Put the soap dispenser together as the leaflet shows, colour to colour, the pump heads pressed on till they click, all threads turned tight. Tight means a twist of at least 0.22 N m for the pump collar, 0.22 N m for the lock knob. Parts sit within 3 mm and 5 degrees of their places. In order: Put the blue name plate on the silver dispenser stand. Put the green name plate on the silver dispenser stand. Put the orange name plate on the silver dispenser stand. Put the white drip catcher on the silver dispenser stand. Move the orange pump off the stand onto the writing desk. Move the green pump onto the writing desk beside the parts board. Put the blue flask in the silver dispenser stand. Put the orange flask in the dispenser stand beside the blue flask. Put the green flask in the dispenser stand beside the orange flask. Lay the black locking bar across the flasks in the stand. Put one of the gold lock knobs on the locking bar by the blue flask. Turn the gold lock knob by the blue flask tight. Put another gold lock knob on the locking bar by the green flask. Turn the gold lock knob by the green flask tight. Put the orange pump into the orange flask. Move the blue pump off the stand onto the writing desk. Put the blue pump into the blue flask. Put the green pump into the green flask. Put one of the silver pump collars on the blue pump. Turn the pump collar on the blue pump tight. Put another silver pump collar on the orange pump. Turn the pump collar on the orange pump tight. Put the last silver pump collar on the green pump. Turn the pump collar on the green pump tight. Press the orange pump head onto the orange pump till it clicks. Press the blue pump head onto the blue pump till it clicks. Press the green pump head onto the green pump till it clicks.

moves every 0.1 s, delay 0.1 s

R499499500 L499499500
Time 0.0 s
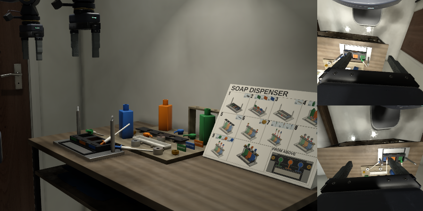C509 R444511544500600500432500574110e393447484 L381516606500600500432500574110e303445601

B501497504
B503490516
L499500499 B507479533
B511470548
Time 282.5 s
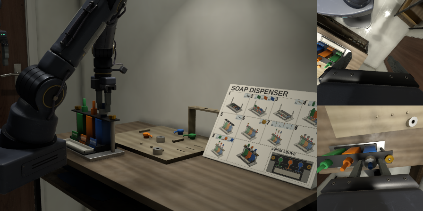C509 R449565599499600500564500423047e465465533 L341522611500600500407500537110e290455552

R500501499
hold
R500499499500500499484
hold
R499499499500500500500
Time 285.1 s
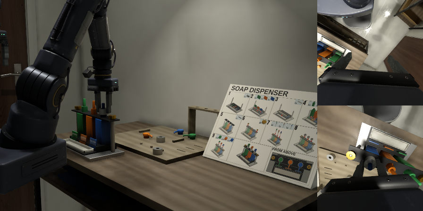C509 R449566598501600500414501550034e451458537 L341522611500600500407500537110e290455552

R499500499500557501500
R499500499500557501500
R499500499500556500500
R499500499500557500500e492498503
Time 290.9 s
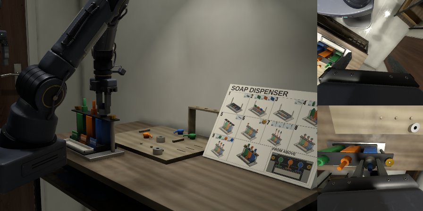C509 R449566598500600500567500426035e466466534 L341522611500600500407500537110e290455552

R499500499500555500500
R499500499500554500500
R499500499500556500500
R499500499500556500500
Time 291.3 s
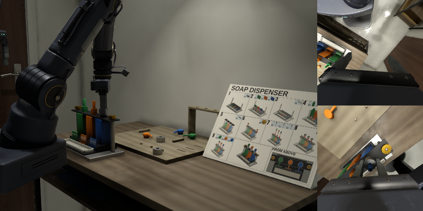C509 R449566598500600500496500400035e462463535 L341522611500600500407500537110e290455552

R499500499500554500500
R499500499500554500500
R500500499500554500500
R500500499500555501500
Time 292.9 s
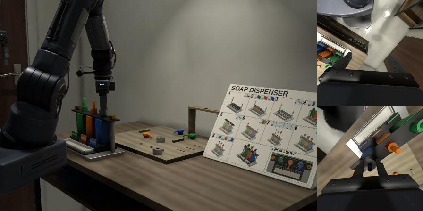C509 R449567598500600500501500600035e446457539 L341522611500600500407500537110e290455552

R499500499500554500500
R500500499501555500500
R500500499501554500500
R499500499500555500500
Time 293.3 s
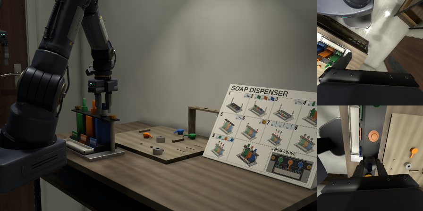C509 R449567598500600500571500571035e440456541 L341522611500600500407500537110e290455552

R499500499500551500500
R499500499500533500500
R500500499500513500500
hold
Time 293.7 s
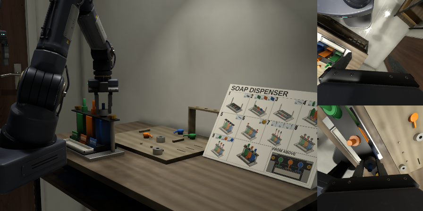C509 R449567598500600500598500520035e435455542 L341522611500600500407500537110e290455552

hold
R500500499500500500510
R499500499500500500508
hold
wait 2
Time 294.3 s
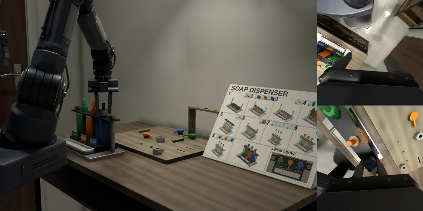C509 R449567599500600499598500520042e435455543 L341522611500600500407500537110e290455552

R500499499
R501499499501489500500
R501499499500468500500
R500499499500452500500
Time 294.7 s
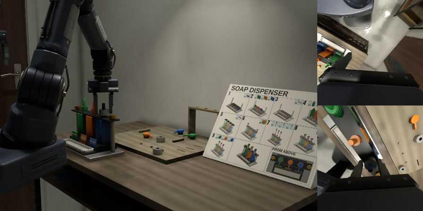C509 R449567598500600500595500530043e435455542 L341522611500600500407500537110e290455552

R500499499500446500500
R500500499500446500500
R500500499500445500500
R500499499500446500500
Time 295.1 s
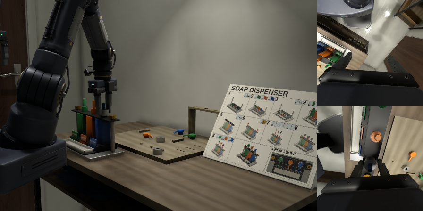C509 R449567599500600500548500588043e441456541 L341522611500600500407500537110e290455552

R500499499500446501500
R500500499500445501500
R500500499500445500500
R499499499500447500500
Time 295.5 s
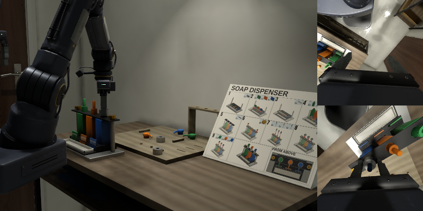C509 R449567599500600500473500596043e446457539 L341522611500600500407500537110e290455552

R499499499500446500500
R500499499500446500500
R500500499500445500500
R500500499500446500500
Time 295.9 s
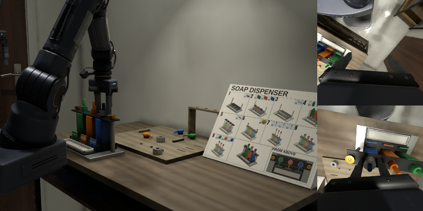C509 R449567598500600500414500550043e450458538 L341522611500600500407500537110e290455552

R500500499500446500500e513505497
R500499499500445500500
R500499499500447500500
R500499500500447500500
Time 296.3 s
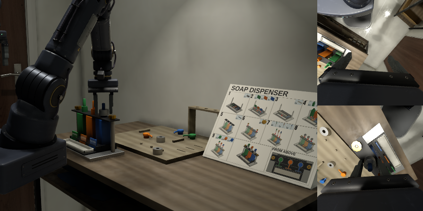C509 R449567598500600500403500476043e455460537 L341522611500600500407500537110e290455552

R500500499500446500500
R500500499500446500500
R499500499500446500500
R499499499500446500500
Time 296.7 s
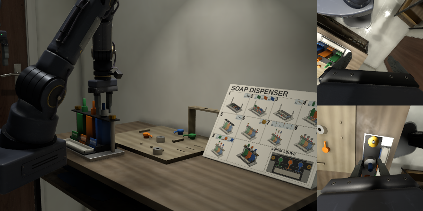C509 R449567598500600500448500415043e459462536 L341522611500600500407500537110e290455552

R499499499500446500500
R500499499500446500500
R500500499500445500500
R500500499500458500500
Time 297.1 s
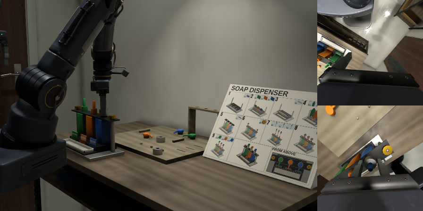C509 R449567598500600500522500402043e462464535 L341522611500600500407500537110e290455552

R500500499500478500500
R500499499
hold
R499499499500500500487
hold
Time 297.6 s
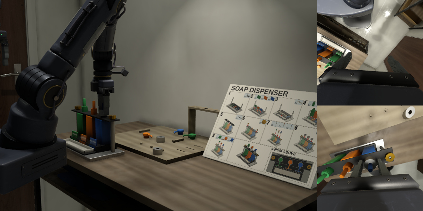C509 R449567598500600500549500413043e464465535 L341522611500600500407500537110e290455552

hold
hold
hold
hold
R500499499500512500500
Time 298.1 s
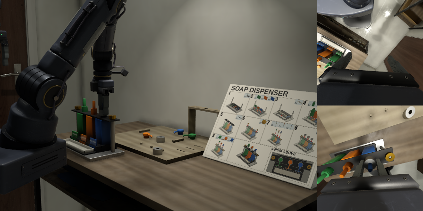C509 R449567598500600500549500413035e464465535 L341522611500600500407500537110e290455552

R500500499500533500495
R500500499500549500500
R500500499500554500500
R500500499500555500500
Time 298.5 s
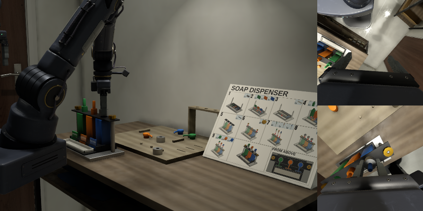C509 R449567598500600500512500401035e462464535 L341522611500600500407500537110e290455552

R499500499500556500500
R499500499500555500500
R499500499500556500500
R499500499500555500500
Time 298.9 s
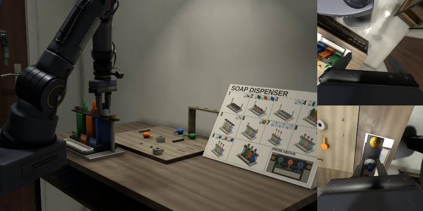C509 R449567598500600500438500421035e458462536 L341522611500600500407500537110e290455552

R499500499500555500500
R499500499500554501500e494498503
R500500499500555501500
R499500499500556501500
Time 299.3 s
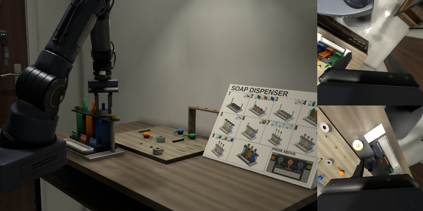C509 R449567598501600500401501487035e454460537 L341522611500600500407500537110e290455552

R499500499500555500500
R499500499500555500500
R499500499500555501500
R499500499500556501500
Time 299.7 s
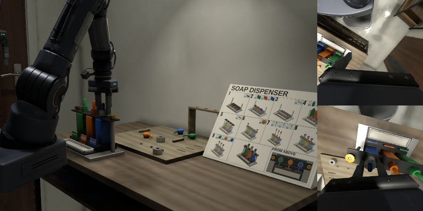C509 R449567598501600500421501561035e450458538 L341522611500600500407500537110e290455552

R499500499500555500500
R499500500500555500500
R499500500500555500500
R499500500500555500500
